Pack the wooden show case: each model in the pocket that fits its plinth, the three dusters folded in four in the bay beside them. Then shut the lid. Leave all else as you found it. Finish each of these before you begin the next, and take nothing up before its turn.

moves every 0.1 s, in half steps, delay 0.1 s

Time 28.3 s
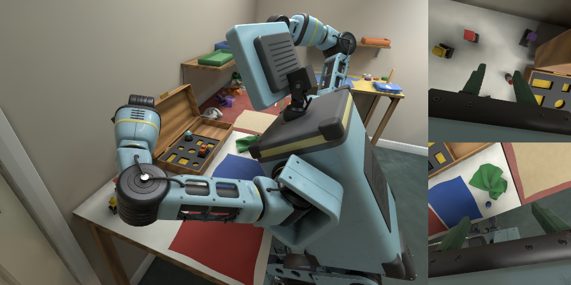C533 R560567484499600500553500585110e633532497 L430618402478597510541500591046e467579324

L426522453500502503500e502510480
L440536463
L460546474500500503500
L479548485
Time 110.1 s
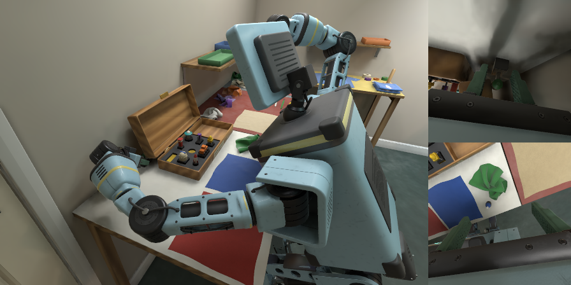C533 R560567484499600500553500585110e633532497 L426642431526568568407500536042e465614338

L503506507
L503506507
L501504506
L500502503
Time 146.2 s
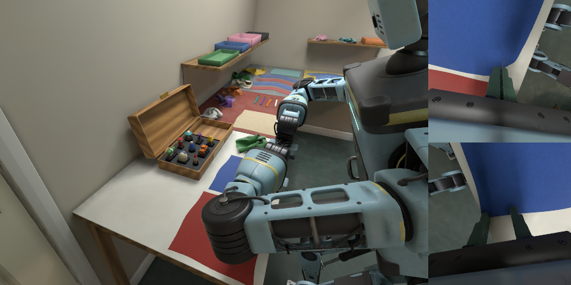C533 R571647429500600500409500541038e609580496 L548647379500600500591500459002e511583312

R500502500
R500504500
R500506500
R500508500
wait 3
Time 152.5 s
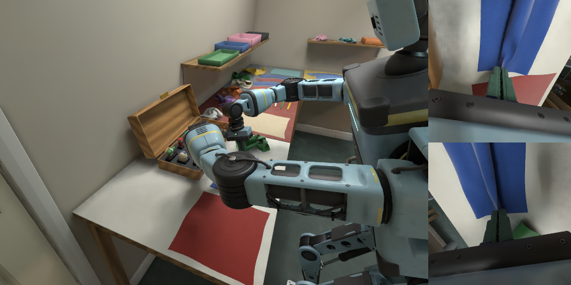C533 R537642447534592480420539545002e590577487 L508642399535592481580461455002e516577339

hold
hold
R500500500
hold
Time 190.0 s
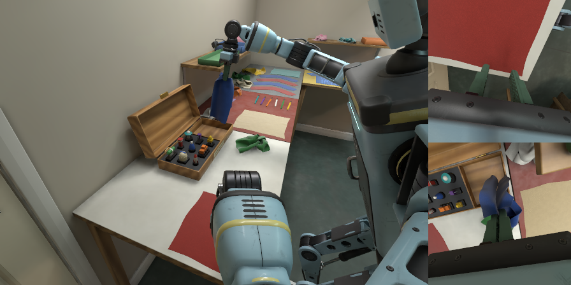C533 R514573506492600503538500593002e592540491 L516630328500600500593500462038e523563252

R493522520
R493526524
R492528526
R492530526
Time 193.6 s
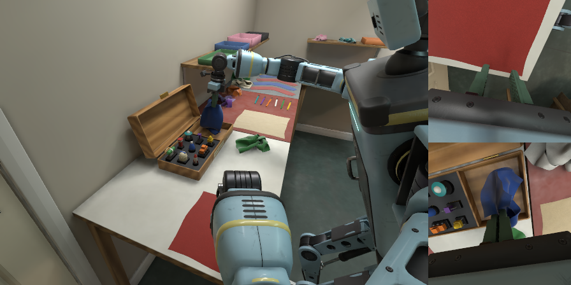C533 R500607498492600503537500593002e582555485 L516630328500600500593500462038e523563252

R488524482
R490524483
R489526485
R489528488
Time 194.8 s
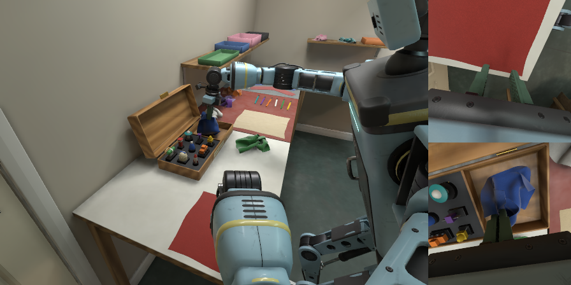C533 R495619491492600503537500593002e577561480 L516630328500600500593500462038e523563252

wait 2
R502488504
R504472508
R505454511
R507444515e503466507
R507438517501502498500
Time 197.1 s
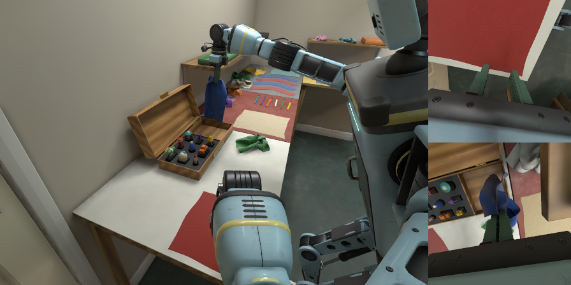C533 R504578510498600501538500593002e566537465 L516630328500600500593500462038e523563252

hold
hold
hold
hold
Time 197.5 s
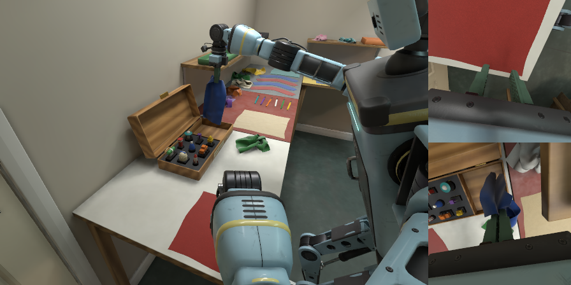C533 R504578510498600501538500593002e566537465 L516630328500600500593500462038e523563252

hold
hold
hold
hold
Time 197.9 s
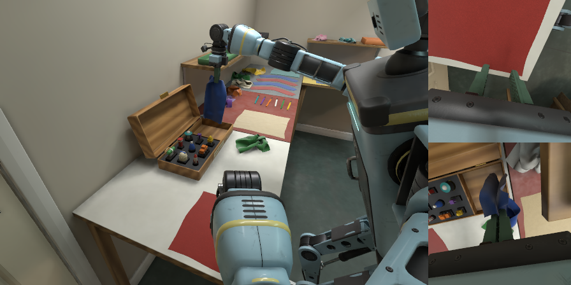C533 R504578510498600501538500593002e566537465 L516630328500600500593500462038e523563252

hold
hold
hold
hold
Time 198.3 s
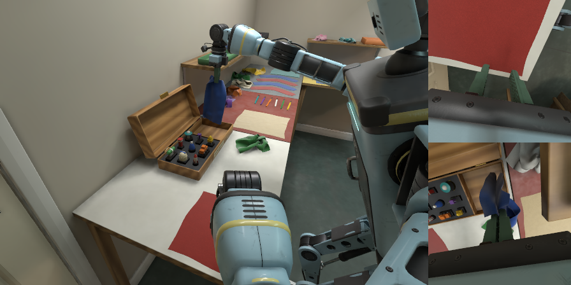C533 R504578510498600501538500593002e566537465 L516630328500600500593500462038e523563252

hold
hold
hold
hold
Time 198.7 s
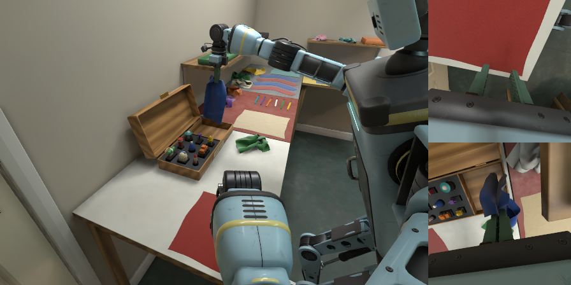C533 R504578510498600501538500593002e566537465 L516630328500600500593500462038e523563252

hold
hold
hold
hold
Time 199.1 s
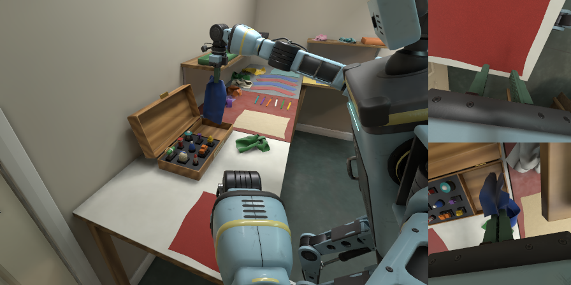C533 R504578510498600501538500593002e566537465 L516630328500600500593500462038e523563252

hold
hold
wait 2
R502500501 B501500500
R503500500 B502500500
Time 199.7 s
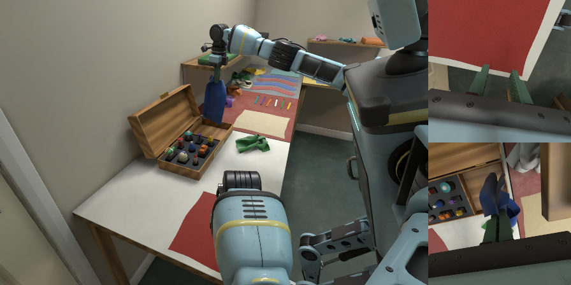C533 R504578510498600501538500593002e566537465 L516630328500600500593500462038e523563252

hold
B502500500
hold
hold
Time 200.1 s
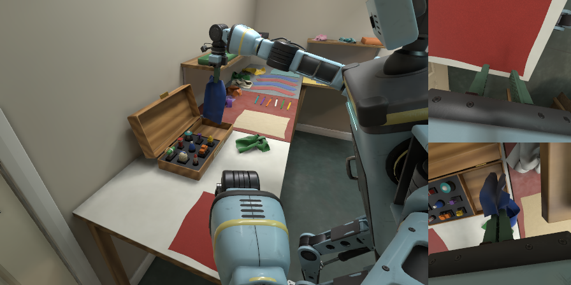C533 R503578510498600501538500593002e564537464 L515630328500600500593500462038e522563252

hold
hold
hold
hold
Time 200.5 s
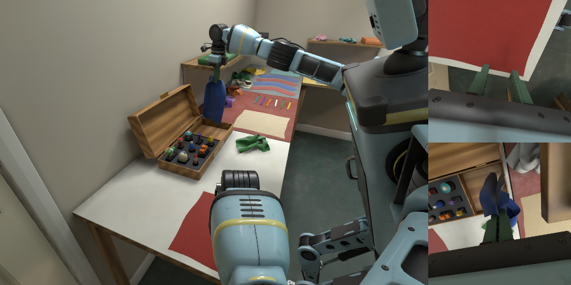C533 R503578511498600501538500593002e564537464 L515630328500600500593500462038e522563252

hold
R502498504
R503494510
R505492513500500503500
R507492517e517498524
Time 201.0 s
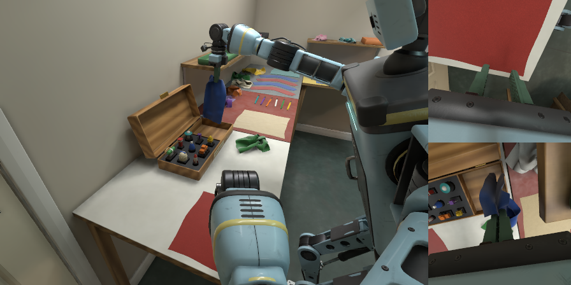C533 R504577512498600501538499593002e566537467 L515630328500600500593500462038e522563252

R509490519500500503500e528500537
R517490521e537502548
R521490522500500503500
R525492520
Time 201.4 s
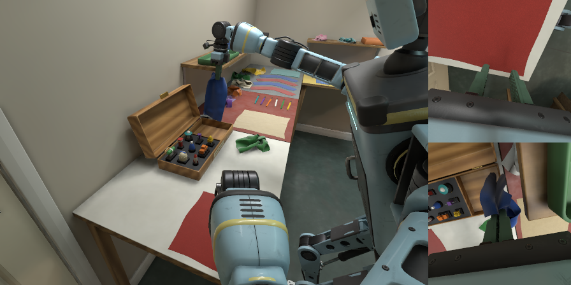C533 R506575516496600502538500593002e573537476 L515630328500600500593500462038e522563252

R532492517
R537496514
R539500510e557502547
R543504505498500499500e558500543
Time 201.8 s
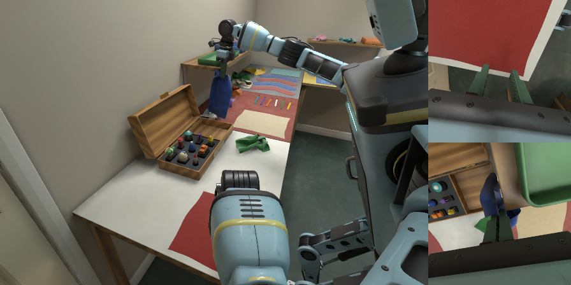C533 R513574520495600502538500593002e585538487 L515630328500600500593500462038e522563252

R545506502e553502539
R543506501498498496500e549504532 Le500500500
R540506499e540504526
R537512496498500496500e538506522
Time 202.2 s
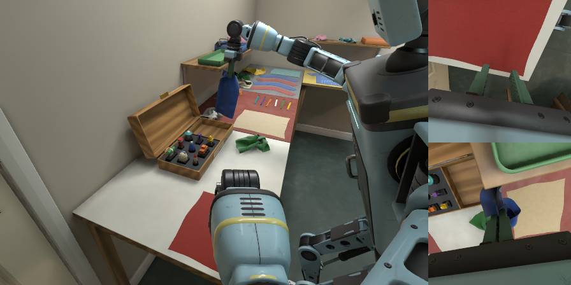C533 R522575520497600502537499593002e596539494 L515630328500600500593500462038e522563253

R531500495
R525508496
R514504498498500499500
hold
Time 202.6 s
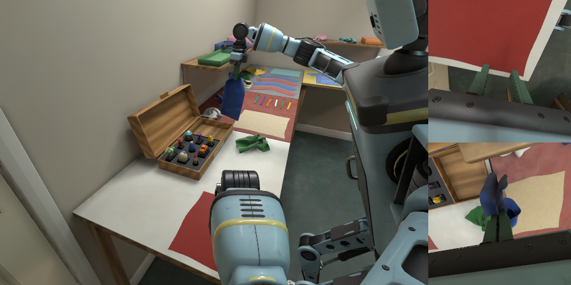C533 R528576520498600501537500593002e602539497 L515630328500600500593500462038e522563252

hold
hold
hold
B501500500
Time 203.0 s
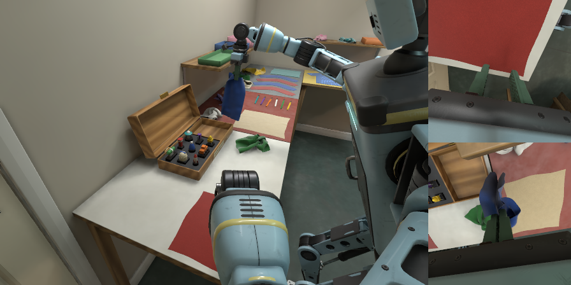C533 R529577520498600501538500593002e602539497 L515630328500600500593500462038e522563252

B502499500
B504499500
B506499500
B507498500
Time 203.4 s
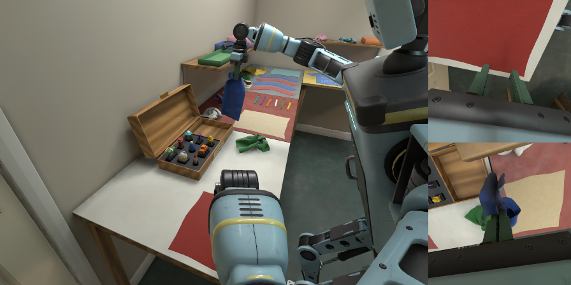C533 R528576520498600501538500593002e600539498 L514630329500600500593500462038e521563253

B507498500
B508498500
B509498500
B510497500
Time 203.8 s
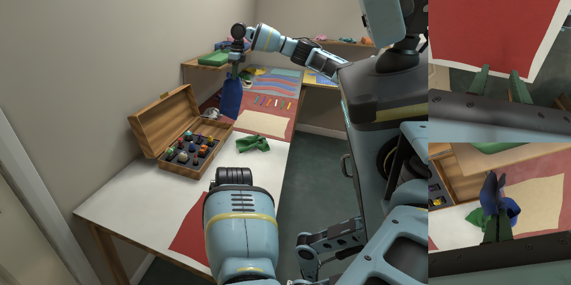C533 R525576522498600501538500593002e598539500 L511630331500600500593500462038e518563256

B510497500
B510497500
B510498500
B510498500
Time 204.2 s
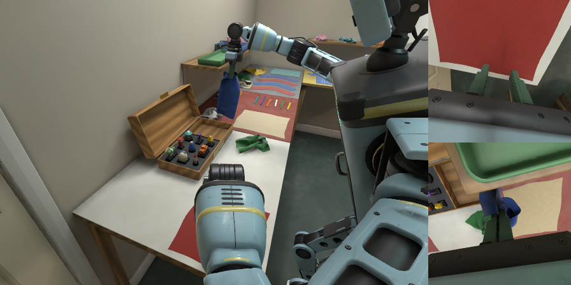C533 R521577525498600501538500593002e594539503 L508630334500600500593500462038e515563258

B509498500
B507498500
B506498500
B505498500
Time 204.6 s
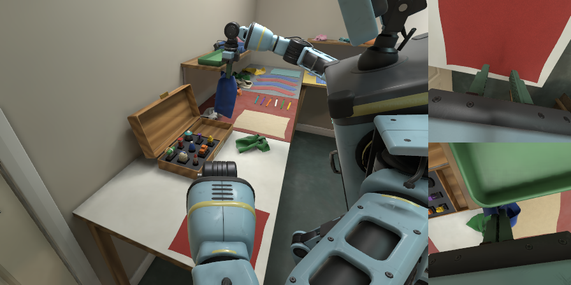C533 R518577527498600501538500593002e591539505 L504630336500600500593500462038e512563260

B504499501
B503499500
hold
hold
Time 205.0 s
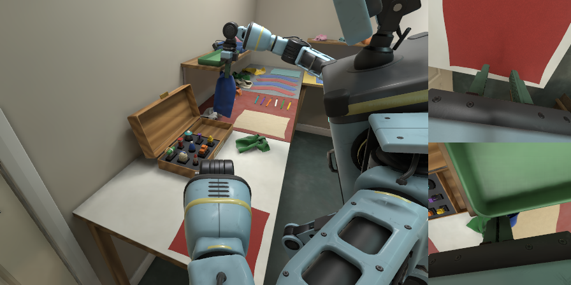C533 R517577528498600501537500593002e590539506 L503630337500600500593500462038e511563261

B501500501
B502500501
B504499500
B504499499
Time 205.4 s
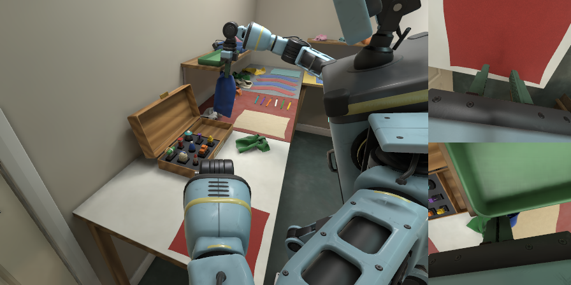C533 R516576528498600501537500593002e589539506 L503630337500600500593500462038e510563262

B505499500
B505499500
B505499500
B504499500
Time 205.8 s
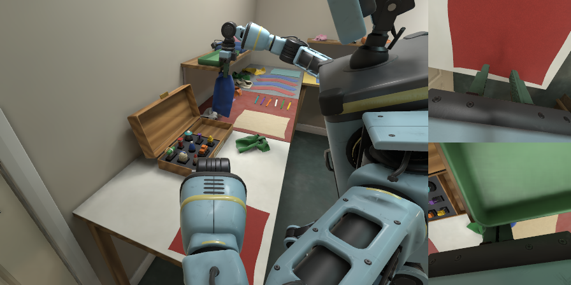C533 R515576530498600501537500593002e588539507 L501630339500600500593500462038e508563263

B504498500
B504498500
B503499500
B502500500
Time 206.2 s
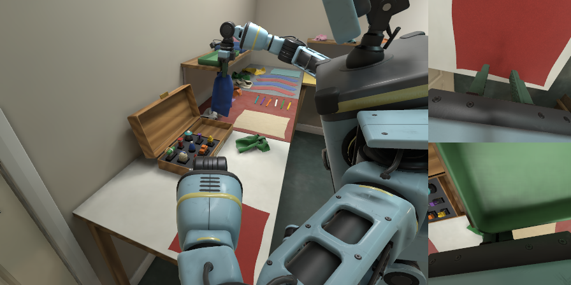C533 R513577531498600501537500593002e586539509 L500630340500600500593500462038e507563264

hold
hold
hold
R500500500
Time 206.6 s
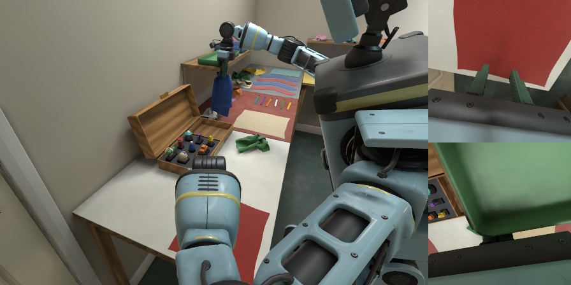C533 R513577531498600501537500593002e586540509 L499630340500600500593500462038e507563264

hold
hold
hold
hold
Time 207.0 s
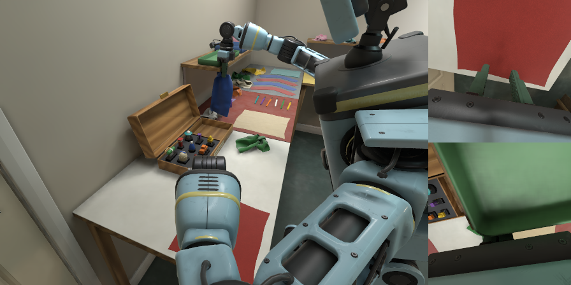C533 R513577531498600501537500593002e586540509 L499630340500600500593500462038e507563264

hold
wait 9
R511500495
R521500490
R535500485
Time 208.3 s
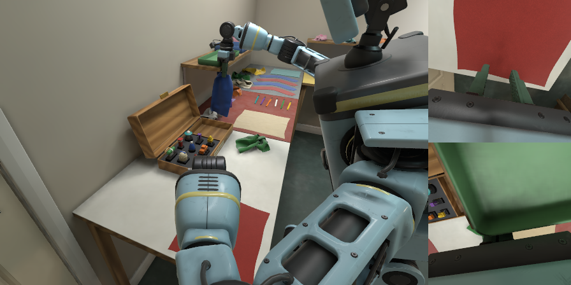C533 R514577530498600501538500593002e589540510 L499630340500600500593500462038e507563264

R543500481
R538502480504500498500
R527504480510500497500
R512504479516498494500
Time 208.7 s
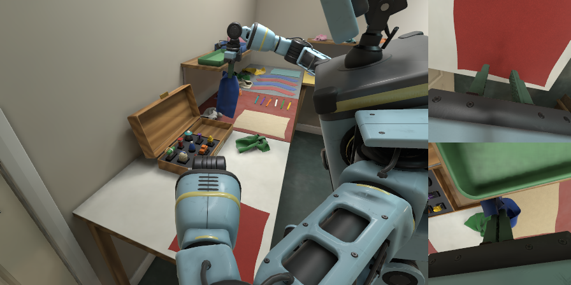C533 R522577527499600503538497593002e598541513 L499630340500600500593500462038e507563264

R501504481520498492500
R494506484523500492500
R491508484523500492500
R488506486525500493500
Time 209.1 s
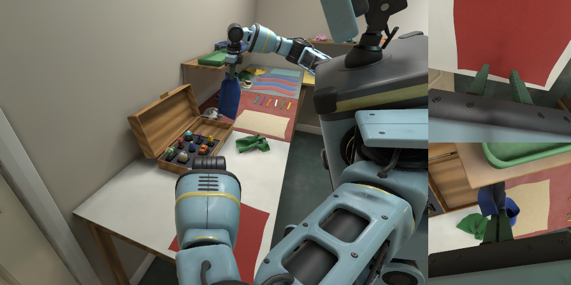C533 R522578523504598519537481591002e596541512 L499630340500600500593500462038e507563264

R484506489525500493500e477490491
R481508489523498492500e469488488
R479508492523500492500
R473510496524500490500
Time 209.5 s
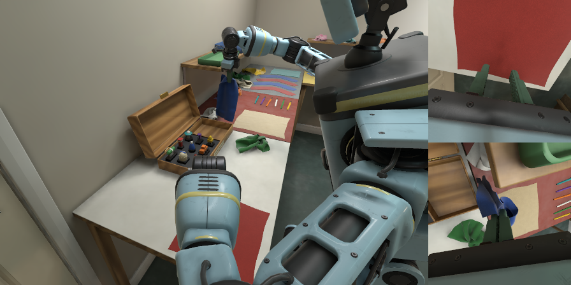C533 R519579520509593536534464587002e590539510 L499630340500600500593500462038e507563264

R468510500524500490500
R467510501520500492500
R473506500517500493500
R480504501513500495500
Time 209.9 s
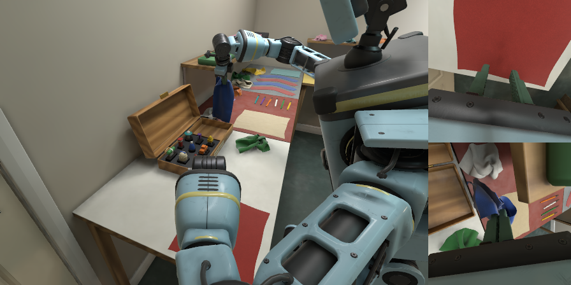C533 R512581520515585550532448579002e580539505 L499630340500600500593500462038e507563264

R487504501510500497500
R493502500
hold
R500500500
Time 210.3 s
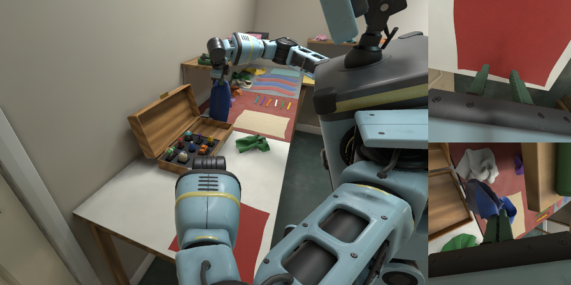C533 R510582520517582555531443576002e577539504 L499630340500600500593500462038e507563264

hold
hold
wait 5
R500508500
R500518500
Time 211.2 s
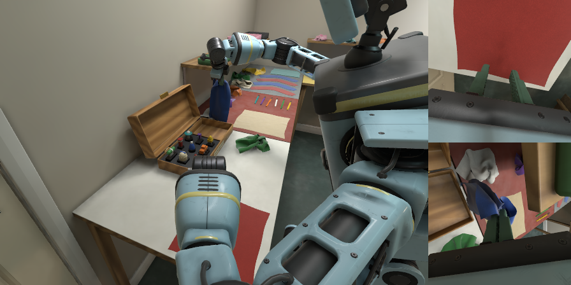C533 R510582520516582555531443576002e577539504 L499630340500600500593500462038e507563264

R497530500503500500500
R497536498
R490532486497498500500
R486522475492498504500
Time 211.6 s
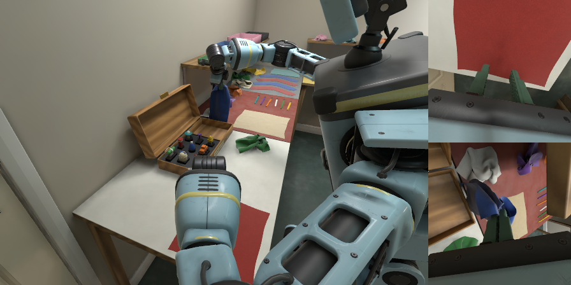C533 R509589519516582555530443576002e576543504 L499630340500600500593500462038e507563264

R481510467489500505500
R480506462488500504500e485494490
R479504461488500504500e484494489
R480504462488500506500
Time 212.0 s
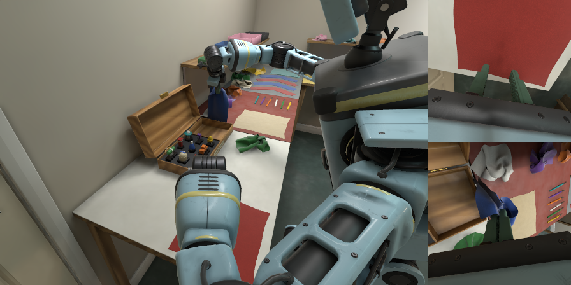C533 R505591511513587548532451581002e573542502 L499630340500600500593500462038e507563264

R480512462485500507500
R480514462483500507500
R480516462483500507500
R480516462483500507500
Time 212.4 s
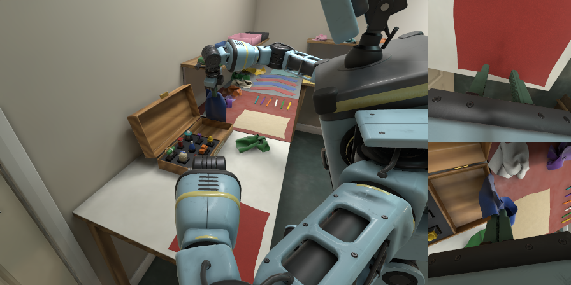C533 R501594503509592537534462586002e571545501 L499630340500600500593500462038e507563264

R484516467484500506500
R485512472487500505500
R488510479489500505500
R491506484493500503500
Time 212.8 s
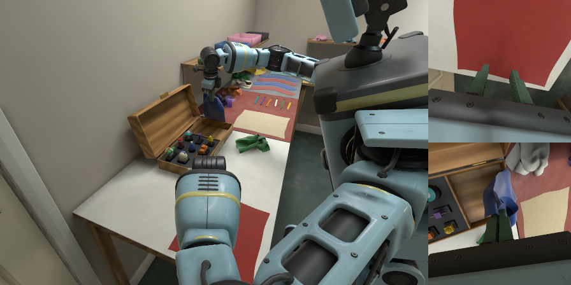C533 R498597497505596528536472589002e570547500 L499630340500600500593500462038e507563264

R496504492496500502500
hold
hold
hold
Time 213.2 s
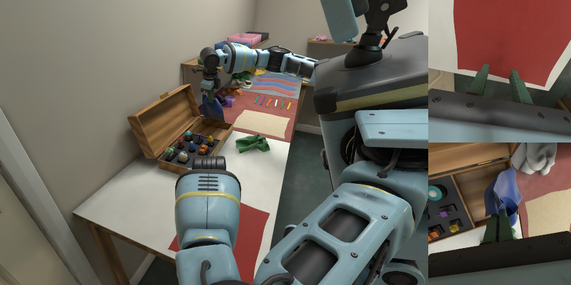C533 R497597496504596526536474590002e570547500 L499630340500600500593500462038e507563264

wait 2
R497504493497500500500
R495510487494500501500
R492518477490500503500
R489524470489500505500
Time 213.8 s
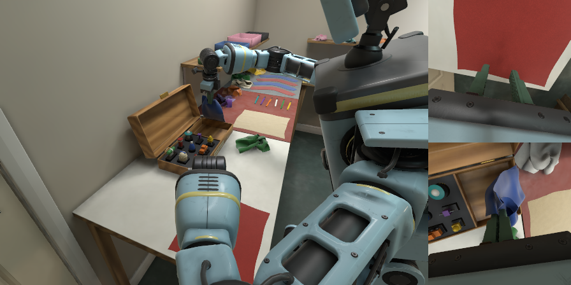C533 R496599493503597522536478591002e569549500 L499630340500600500593500462038e507563264

R487526469487500505500
R487526469487502505500e497510498
R488528472487502505500
R490530476487500505500
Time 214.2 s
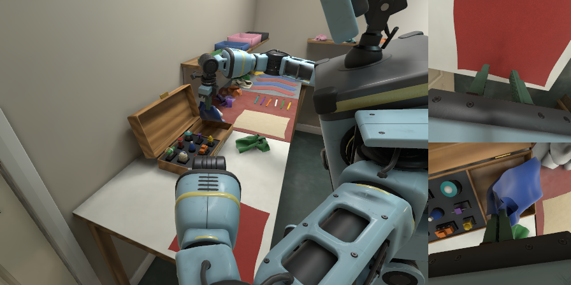C533 R493605487500599513537488592002e569552500 L499630340500600500593500462038e507563264

R492534480489500505500
R493534483489500505500
R493530485489500505500
R495528489492500504500
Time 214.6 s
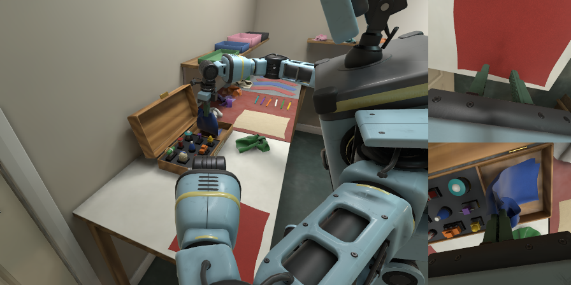C533 R492612483497600505538496593002e569556500 L499630340500600500593500462038e507563264

R497520490495500504500
R499514494496500502500
R500506497
R500504500
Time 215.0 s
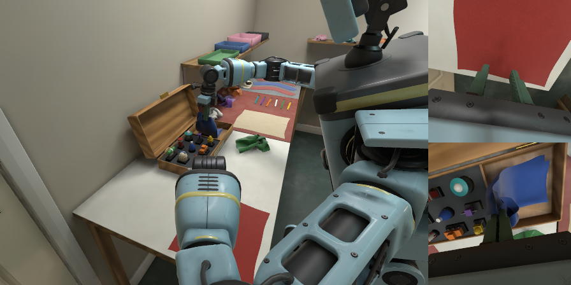C533 R491616482495600502538500593002e569558500 L499630340500600500593500462038e507563264

hold
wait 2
R499508502
R498518506
R498530510
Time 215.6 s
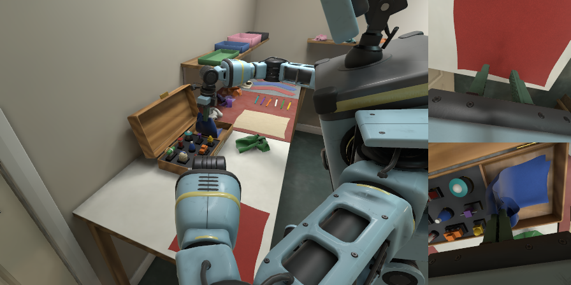C533 R491618482495600502538500593002e569559500 L499630340500600500593500462038e507563264

R497536515
R500536522
R503534527
R505530531
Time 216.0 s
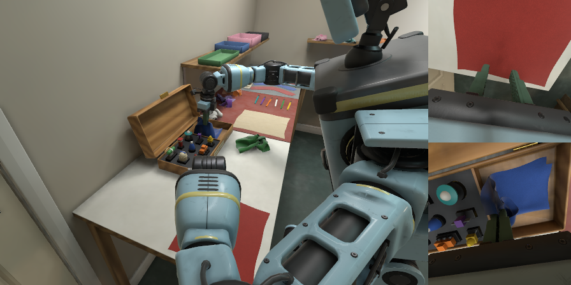C533 R491625486495600502537500593002e570563500 L499630340500600500593500462038e507563264

R508528535e508506506
R509526536e508504506
R508522535
R509524536
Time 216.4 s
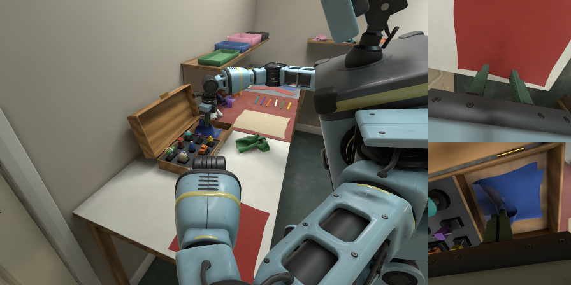C533 R493631494495600502537500593002e572564501 L499630340500600500593500462038e507562264

R509524536
R511522537
R511522537
R510524534
